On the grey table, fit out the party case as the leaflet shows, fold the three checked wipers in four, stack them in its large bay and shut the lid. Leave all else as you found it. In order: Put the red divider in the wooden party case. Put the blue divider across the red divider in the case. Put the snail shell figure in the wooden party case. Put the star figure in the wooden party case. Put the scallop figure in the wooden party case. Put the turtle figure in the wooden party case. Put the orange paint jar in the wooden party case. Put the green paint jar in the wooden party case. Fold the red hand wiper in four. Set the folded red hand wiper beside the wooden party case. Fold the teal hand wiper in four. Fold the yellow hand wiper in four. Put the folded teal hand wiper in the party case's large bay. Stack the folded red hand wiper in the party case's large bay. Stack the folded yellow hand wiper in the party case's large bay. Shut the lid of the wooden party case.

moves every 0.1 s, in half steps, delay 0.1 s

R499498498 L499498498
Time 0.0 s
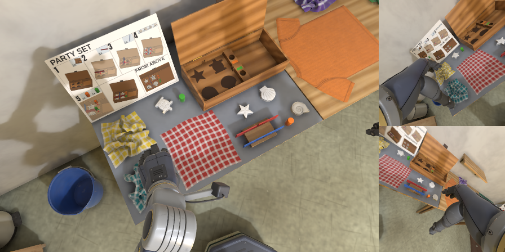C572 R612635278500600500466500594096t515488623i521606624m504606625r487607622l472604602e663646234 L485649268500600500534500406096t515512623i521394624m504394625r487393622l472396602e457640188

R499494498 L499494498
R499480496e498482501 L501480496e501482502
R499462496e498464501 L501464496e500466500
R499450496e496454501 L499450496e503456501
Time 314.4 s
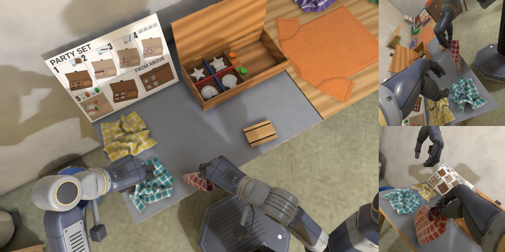C572 R509680271462591517429459558000t516538626i524551626m509551628r490543556l478541551e596695216 L462666264500600500412500452040t514480624i524426625m507426625r490460566l478461560e446642185

R502460499e501460502 L502460499e501460502
R502460499e501460502 L504460499e501460502
R504468499e509464508 L504468499e500464500
R504480499e511476509 L504480499e500474500
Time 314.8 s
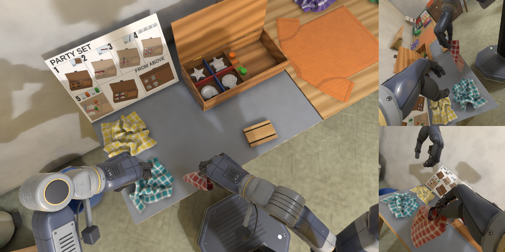C572 R509671271462591517429459558000t515538626i524551626m509551628r490543556l478541551e597687216 L462657264500600500412500452040t514480624i524426625m507426625r490460566l478461560e446634185

hold
hold
hold
hold
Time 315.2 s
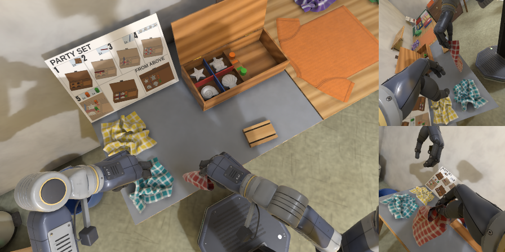C572 R509669271462591517429459557000t515538626i524551626m509551628r490543556l478541551e599684217 L463655264500600500412500452040t514480624i524426625m507426625r490460566l478461560e446631184

hold
hold
hold
hold
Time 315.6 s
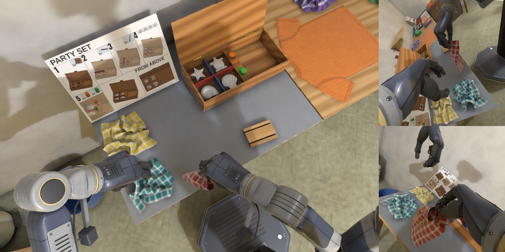C572 R509669271462591517429459557000t515538626i524551626m509551628r490543556l478541551e598684217 L462655264500600500412500452040t514480624i524426625m507426625r490460566l478461560e446631184

hold
hold
hold
hold
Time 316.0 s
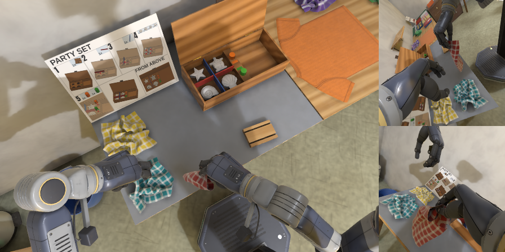C572 R509669271462591517429459557000t515538626i524551626m509551628r490543556l478541551e598684217 L462655264500600500412500452040t514480624i524426625m507426625r490460566l478461560e446631184

hold
hold
hold
hold
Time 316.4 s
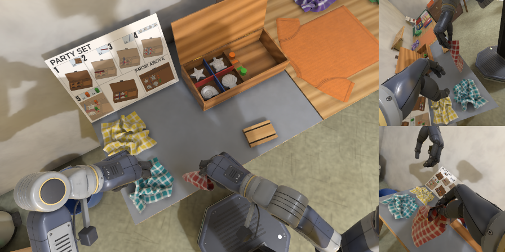C572 R509669271462591517429459557000t515538626i524551626m509551628r490543556l478541551e598684217 L462655264500600500412500452040t514480624i524426625m507426625r490460566l478461560e446630184

hold
hold
hold
hold
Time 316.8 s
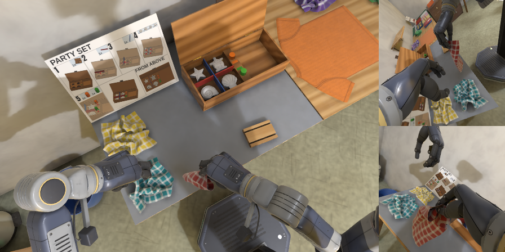C572 R509669271462591517429459557000t515538626i524551626m509551628r490543556l478541551e598684217 L462655264500600500412500452040t514480624i524426625m507426625r490460566l478461560e446630184

hold
hold
R504500511501502502500
R507500527500504506500
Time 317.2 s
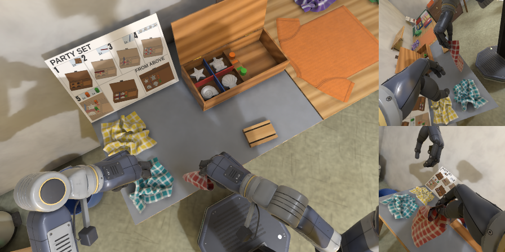C572 R509669272462591518430459558000t515538626i524551626m509551628r490543556l478541551e598684218 L462655264500600500412500452040t514480624i524426625m507426625r490460566l478461560e446630184

R510500543501504510500 L502498499
R511498555502506512500
R513498559502506512500
R513500559502506514500
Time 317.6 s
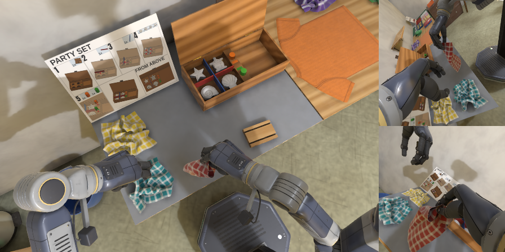C572 R510669281456588520435454560000t516538626i524551626m509551628r490543556l478541551e599685221 L462655265500600500413500452040t514480624i524426625m507426625r490460566l478461560e446631184

R514502558502506514500e517512534
R518502557502506512500e517510534
R525502557501506510500e521510533
R528504554503506510500e527508533
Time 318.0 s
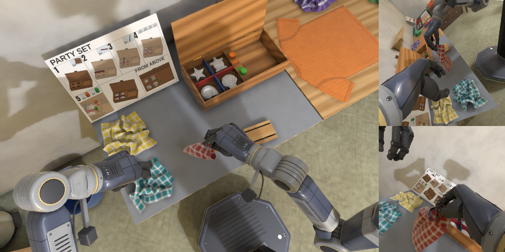C572 R513669294449583523442448562000t516538626i524551626m509551627r490543556l478541551e602688228 L462655264500600500413500452040t514480624i524426625m507426625r490460566l478461560e446630184

R530504554505506509500e532508534
R531504551505506509500e536508539
R533504552502506508500e545506549
R537504549502504506500e557502561
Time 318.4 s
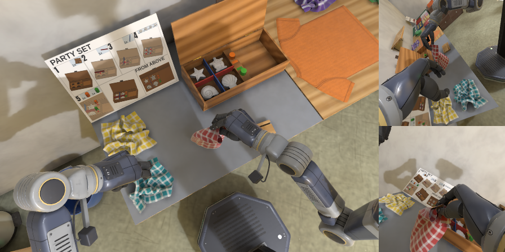C572 R519670306445579527448442563000t516538626i524551626m509551627r490543556l478541551e610690236 L462655264500600500413500452040t514480624i524426625m507426625r490460566l478461560e446631184

R541504548503502503500e564496563
R544504545
R545502542
R547502542501500502500e540490527
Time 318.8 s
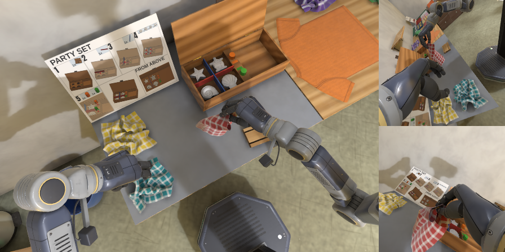C572 R527671317444578529450441563000t516538626i524551626m509551627r490543556l478541551e623689248 L462655265500600500413500452040t514480624i524426625m507426625r490460566l478461560e446630184

R548500539e540490521
R549500537500502500500
R551500534497502499500
R555500533497502497500
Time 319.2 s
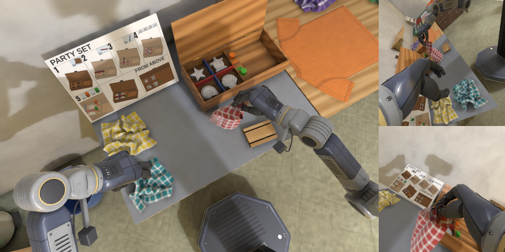C572 R537671326444578529450441563000t516538626i524551626m509551627r490543556l478541551e632687254 L462655264500600500413500452040t514480624i524426625m507426625r490460566l478461560e446631184

R556500530496502495500
R555498529494504496500
R557498526495504497500
R558498524495502497500
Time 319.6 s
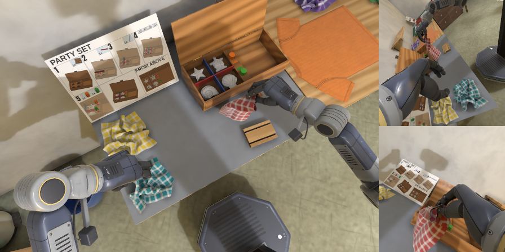C572 R548671333447580527450444566000t516538626i524551626m509551627r490543556l478541551e642682258 L462655265500600500413500452040t514480624i524426625m507426625r490460566l478461560e446631184

R559498519492500496500
R561498514490498495500
R562498512489498497500
R562496512489498497500
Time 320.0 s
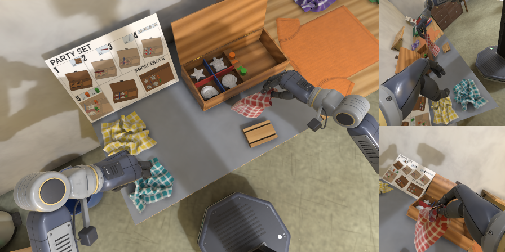C572 R563671337449583521448451570000t516539626i524551626m509551627r490543556l478541551e655674260 L462655265500600500413500452040t514480624i524426625m507426625r490460566l478461560e446631184

R562498510489498497500
R561498508490498495500e539464498
R563496505490498495500e537464497
R562496503488496495500e532470494
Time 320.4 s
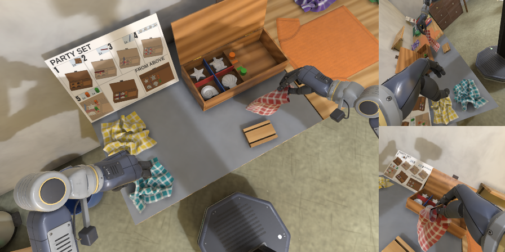C572 R575671339451586515446457572000t516539626i524551626m509551628r490543556l478541551e662668260 L462655265500600500413500452040t514480624i524426625m507426625r490460566l478461560e446630184

R561498501487496498500e527474493
R563498499487496498500
R563496499488496495500
R560496498488496495500
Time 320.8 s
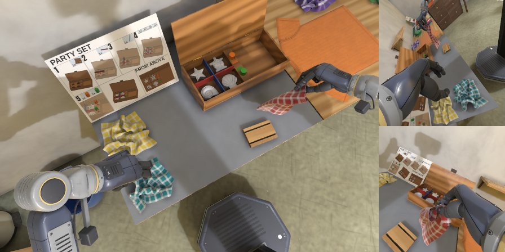C572 R588670339453588505443465575000t516539626i524551626m509551628r490543556l478541551e668663257 L463655265500600500413500452040t514480624i524426625m507426625r490460566l478461560e446631184

R554498498489496497500
R548498499491496497500
R537498499493498498500
R527498498495498497500
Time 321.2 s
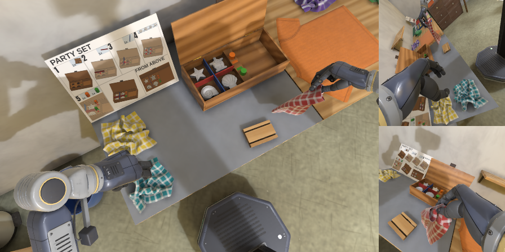C572 R600670339455589496440473575000t516539626i524551626m509551628r490543556l478541551e672658256 L463655265499600500413500452040t514480624i524426625m507426625r490460566l478461560e446631184

hold
hold
hold
hold
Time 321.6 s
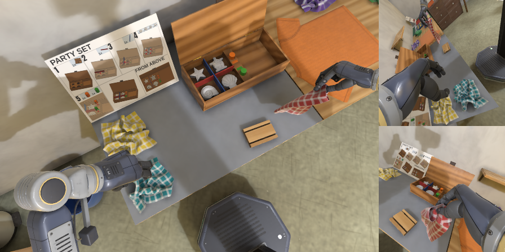C572 R602670338456590495439474575000t516539626i524551626m509551628r490543556l478541551e672658256 L463655265499600500413500452040t514480624i524426625m507426625r490460566l478461560e446631184

R501498497
hold
R501500497
hold
